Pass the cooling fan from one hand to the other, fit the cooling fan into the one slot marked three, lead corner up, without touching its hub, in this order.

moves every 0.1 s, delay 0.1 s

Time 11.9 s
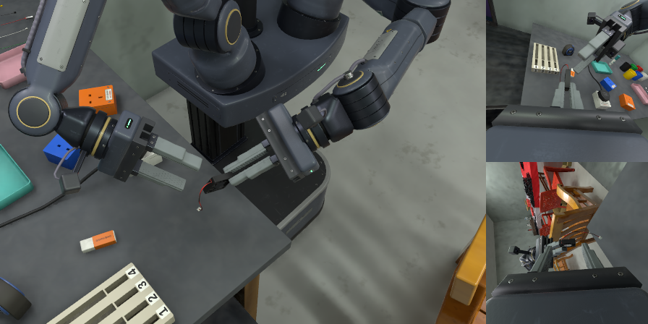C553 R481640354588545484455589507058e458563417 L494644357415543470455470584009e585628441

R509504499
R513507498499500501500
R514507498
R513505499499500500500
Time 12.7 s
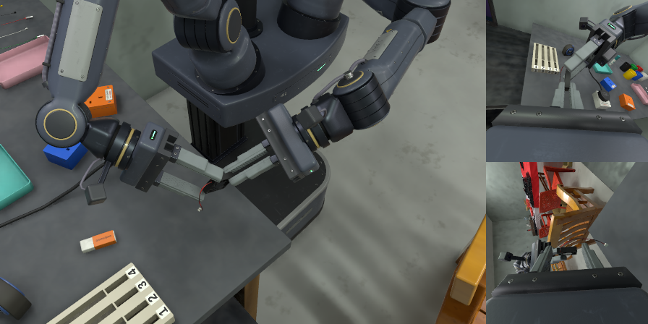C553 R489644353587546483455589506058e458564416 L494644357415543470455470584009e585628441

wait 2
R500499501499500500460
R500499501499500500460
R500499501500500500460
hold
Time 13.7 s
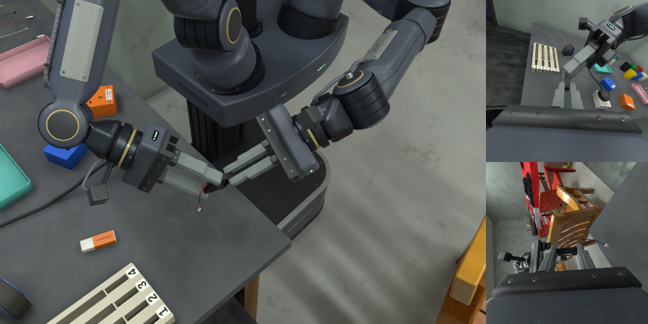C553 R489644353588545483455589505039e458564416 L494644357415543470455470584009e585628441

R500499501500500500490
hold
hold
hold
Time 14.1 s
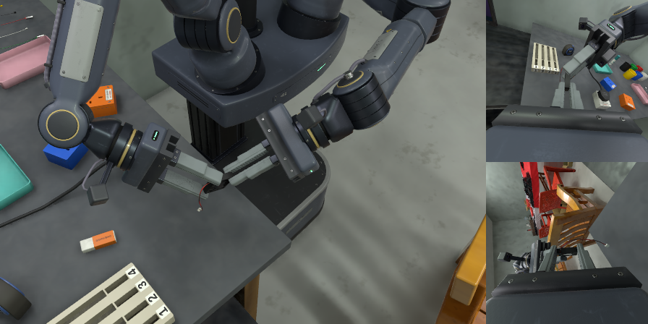C553 R489644352588545483455589505039e458564416 L494644357415543470455470584009e585628441

hold
hold
L500499502499500500521
hold
hold
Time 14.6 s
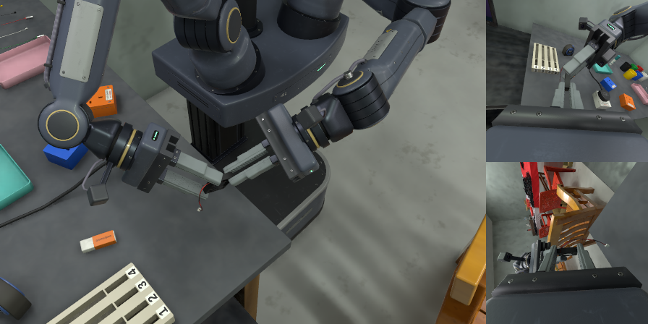C553 R489644353588545483455589505039e458564416 L494644357415543470455470584009e585628442

hold
hold
hold
L506497503
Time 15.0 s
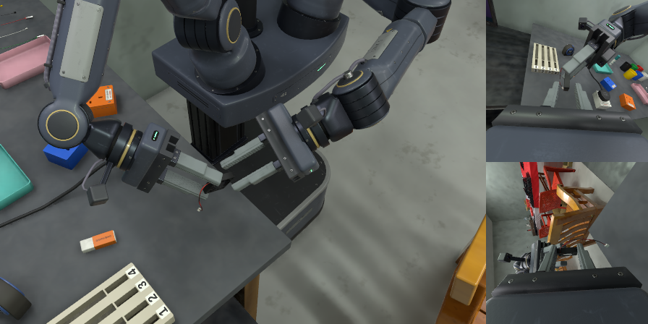C553 R489644352587545483455589506039e458564416 L494644357415543470455470584030e585628442

L515492506
R500499501499500501500 L527485511
R500499500498499501500 L538480515
R500500498497499503500 L539480515e527499514
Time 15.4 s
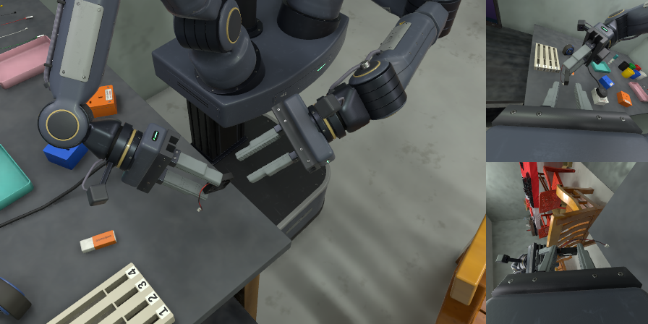C553 R489644352587546483454589504039e458563416 L505639361415543469455471584030e594626446

R499502494495498505500 L530484512
R498504490492497507500 L516491508
R497507485489496510500 L506495504
R496507481488495511500 L501498502
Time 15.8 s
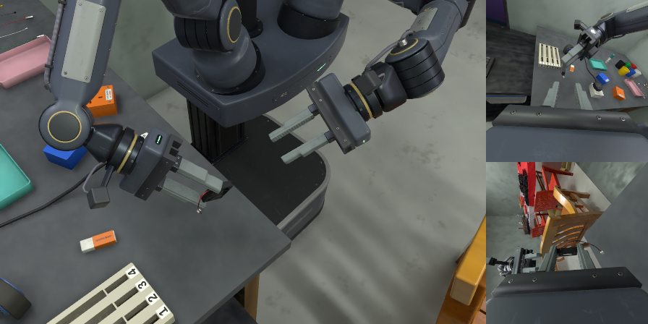C553 R488646347583553481445583492039e458564415 L514635364415543469455470584030e600626449

R496507479487495512500
R496508478487495512500
R495508478487495512500
R494508478487495512500
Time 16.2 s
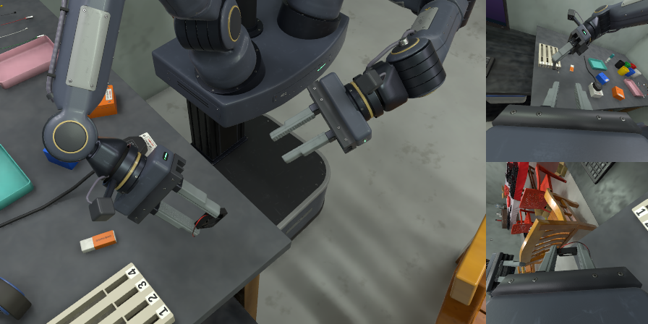C553 R486650337574563477433569473039e458565411 L514635364415543470455470584030e600626449

R493508478487495512500e497505493
R492509478487495512500
R491509479487496511500
R491509480487495511500
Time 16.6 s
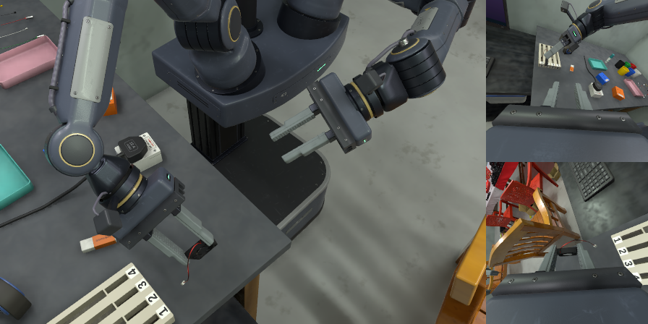C553 R483655328565570469425550456039e458568408 L514635364415543470455470584030e600626449

R489509480487495512500
R487509481487495512500
R486508483487495512500
R482509485487496512500
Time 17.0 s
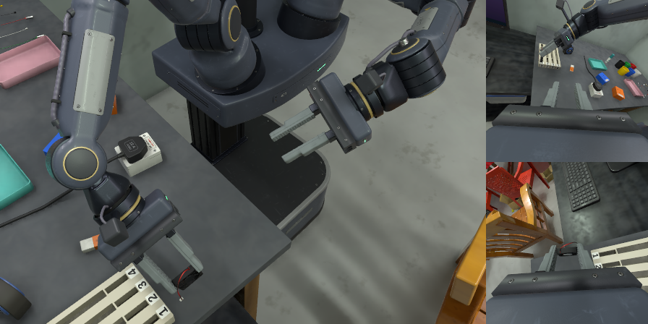C553 R479658320556573462423530444039e457569406 L514635364415543470455470584030e600626449

R478511487488496511500
R472512492490496509500
R466512500492497507500
R465510506494498505500
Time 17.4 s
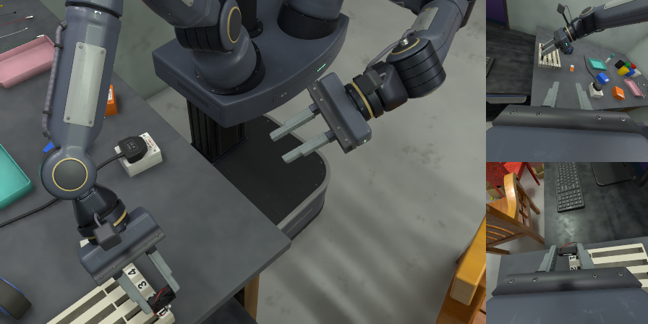C553 R466664315547574452424507436039e454572403 L514635364415543470455470584030e600626449

R472507510496498504500
R481504509497499503500
R488502506
R493501504499500501500
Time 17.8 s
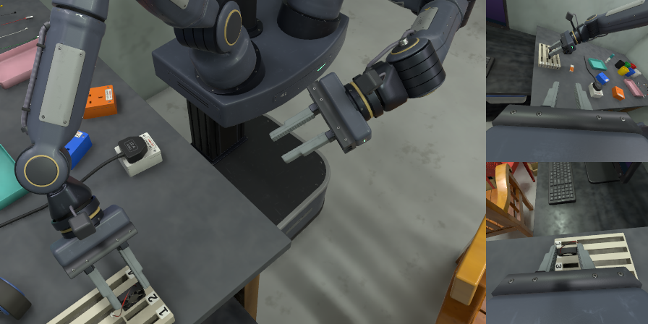C553 R457667318545574449425500434039e452573404 L514635364415543470455470584030e600626450

hold
hold
hold
hold
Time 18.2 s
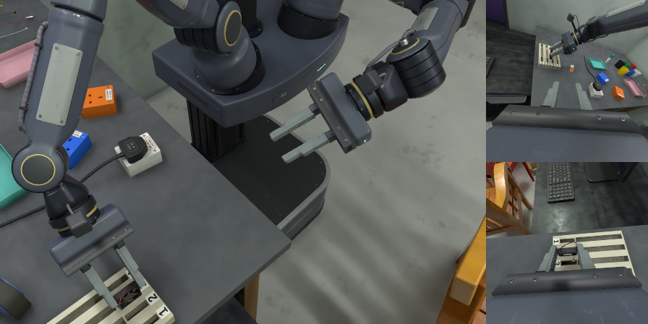C553 R456667318544574449425500434039e452573404 L514635364415543470455470584030e600626449

hold
hold
hold
hold
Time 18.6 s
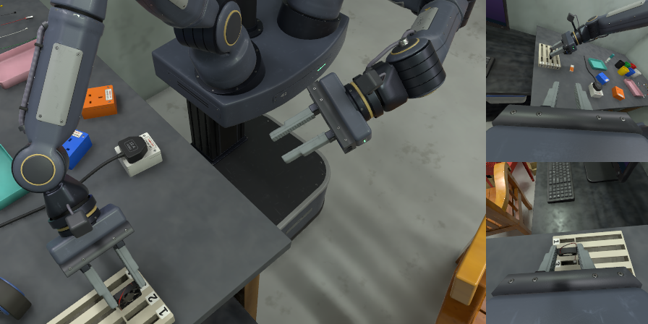C553 R456667318544574449425500434039e452573404 L514635364415543470455470584030e600626449

R503497498
R507496494
R510497491
R511499490
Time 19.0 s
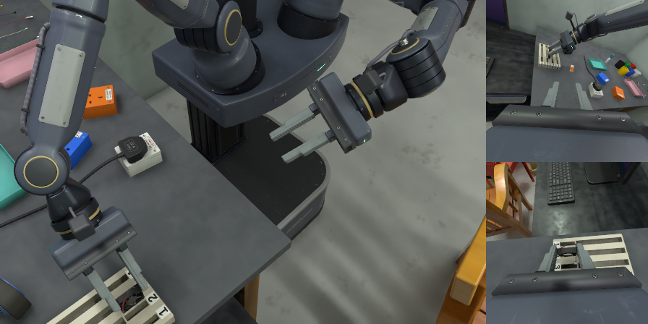C553 R459666315544574449425500434039e452573403 L514635364415543470455470584030e600626450

R510502491
R508504493500500499500
R503506498
R499506502
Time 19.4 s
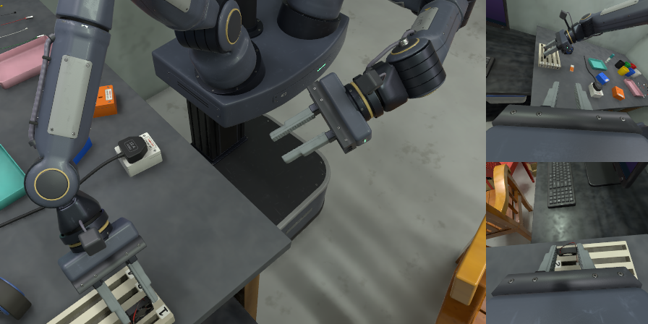C553 R462669312545574450425501434039e452575400 L514635364415543470455470584030e600626449

R494504507
R492501511
R489499513
R488499514
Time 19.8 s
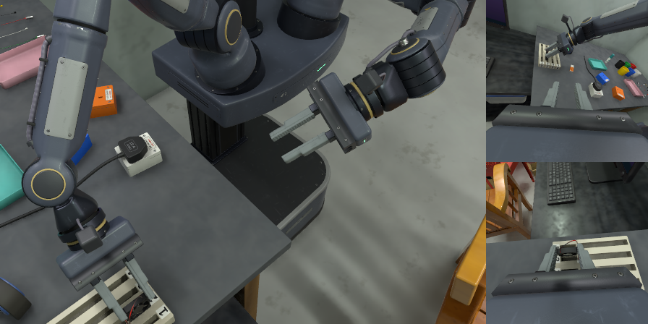C553 R459670315545574449425500434039e451575401 L514635364415543470455470584030e600626450

R488500515
R489499514
R491499511
R495499508
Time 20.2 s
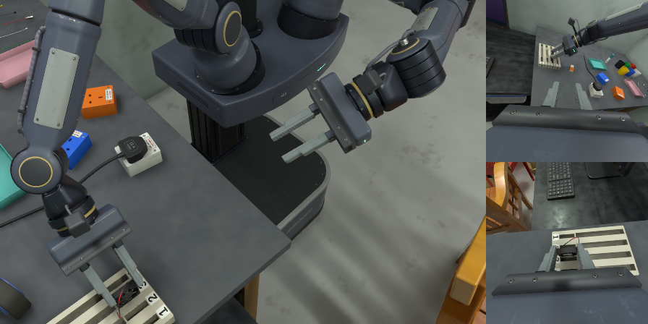C553 R454670320545574449425500434039e451574403 L514635364415543470455470584030e600626450

R498499505
hold
hold
hold
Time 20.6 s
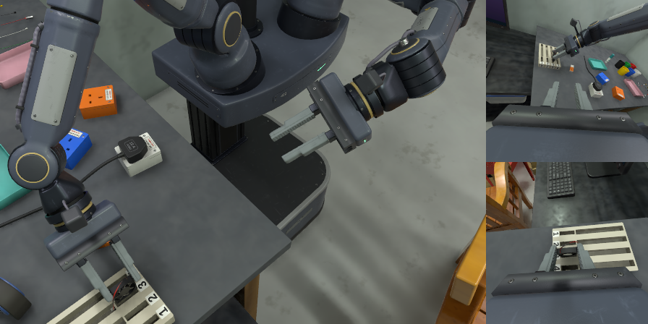C553 R453670322545574449425501434039e450573404 L514635364415543470455470584030e600626449

hold
hold
hold
R499500501
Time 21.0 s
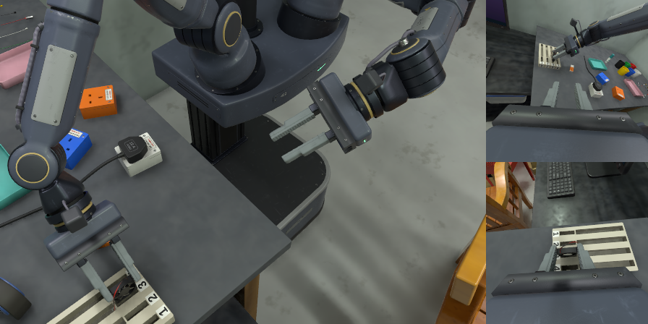C553 R453670322545574449425501434039e450573404 L514635364415543470455470584030e600626449

R499502501500499501500
R499503501
R500503501
R500503501
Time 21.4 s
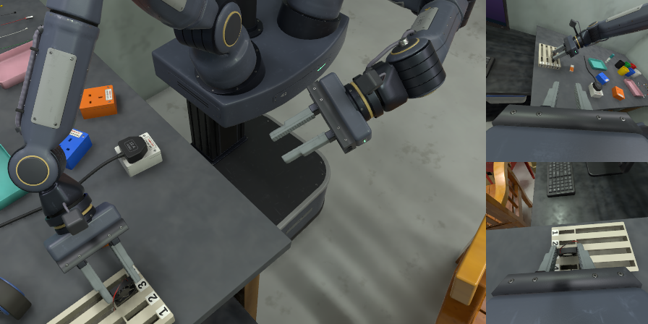C553 R453672322545574450425500433039e450574403 L514635364415543470455470584030e600626449

R500503501
R500504501e495503499
R500504501
R500503502
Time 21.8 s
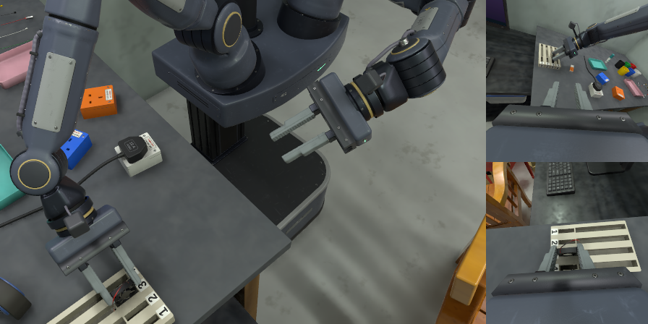C553 R453674322545574450425500433039e448575403 L514635364415543470455470584030e600626449

hold
hold
hold
R500502501
R500505501
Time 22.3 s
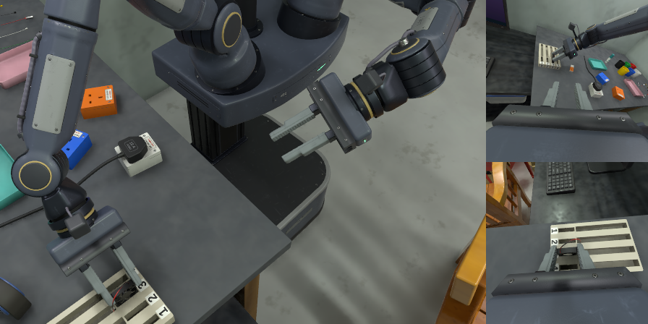C553 R453674322545574450425500433039e448575403 L514635364415543470455470584030e600626449

R500506501
R500505501
R500505501
R500504501
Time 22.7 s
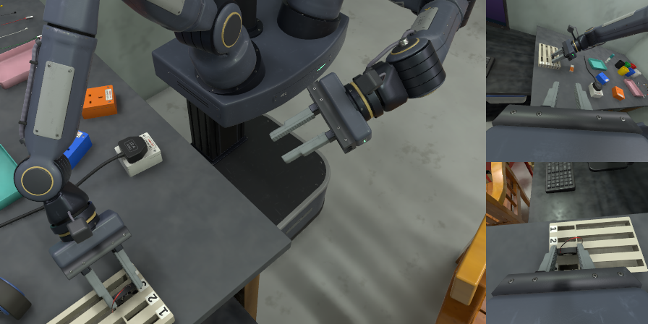C553 R453677321545574450425500433039e447577401 L514635364415543470455470584030e600626449

hold
hold
hold
hold
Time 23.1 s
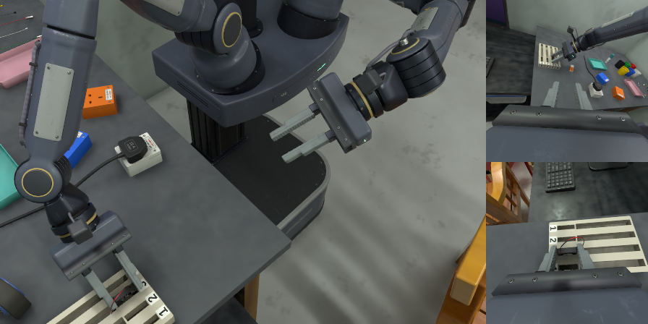C553 R453678321545574450425500433039e447577401 L514635364415543470455470584030e600626449

hold
R500501502500500500523
hold
hold
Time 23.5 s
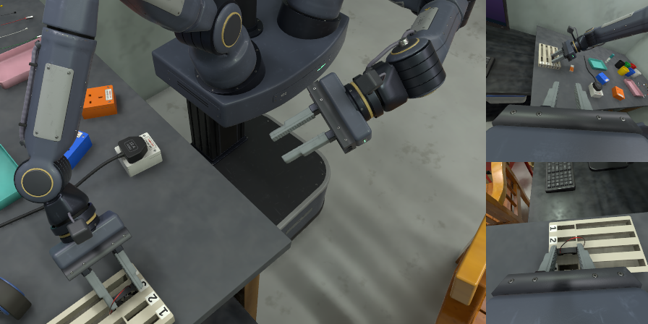C553 R453678321545574450425500433040e447577401 L514635364415543470455470584030e600626449

hold
hold
hold
hold
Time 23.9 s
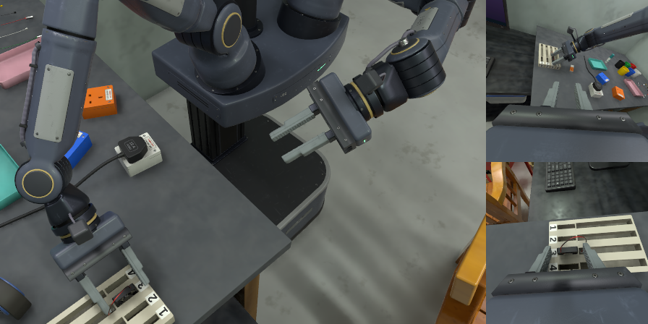C553 R453678322545574450425500433062e447577401 L514635364415543470455470584030e600626449

R497494504
R493486509
R487474516
R482464522
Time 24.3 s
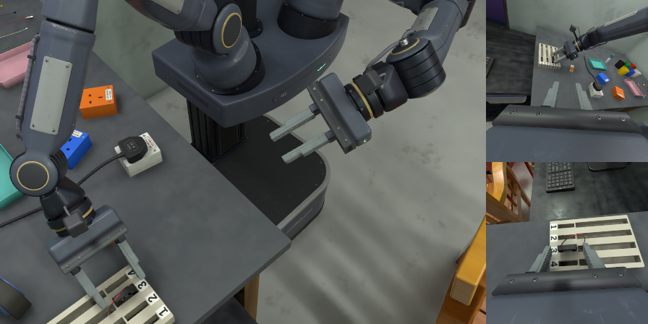C553 R450673325545574450425500434062e448574405 L514635364415543470455470584030e600626450

R480458524
R481458523
R484464519500500500500
R490476513
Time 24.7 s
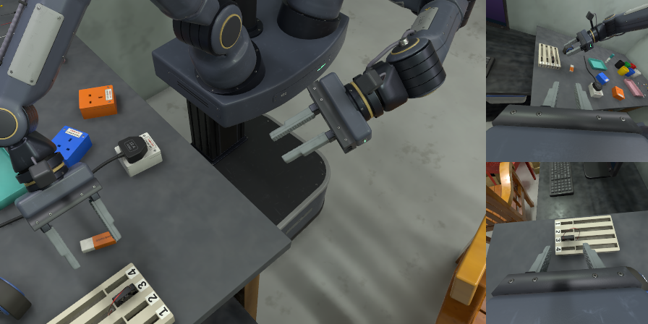C553 R443657333545574450425500434062e452567413 L514635364415543470455470584030e600626449

R495487507
R498495503
hold
hold
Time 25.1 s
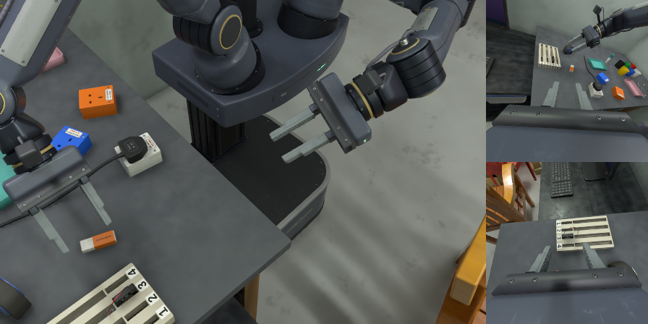C553 R441653335545574450425500434062e454565416 L514635364415543470455470584030e600626449

hold
hold
hold
hold
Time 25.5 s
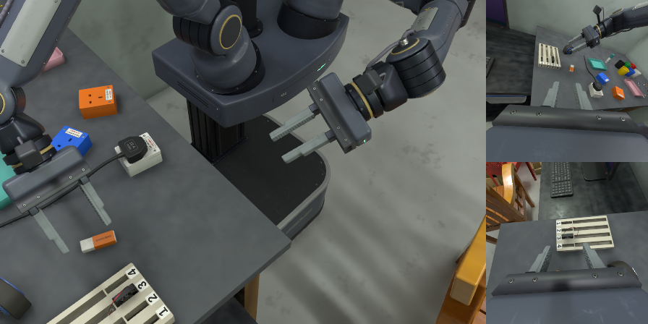C553 R441653335545574450425500434062e454565416 L514635364415543470455470584030e600626449

hold
hold
hold
hold
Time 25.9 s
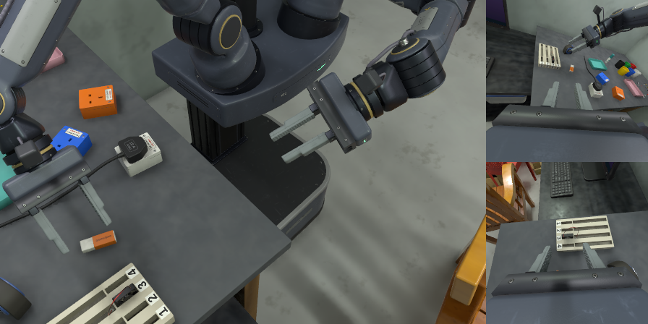C553 R441653335545574450425500434062e454565416 L514635364415543470455470584030e600626449

done
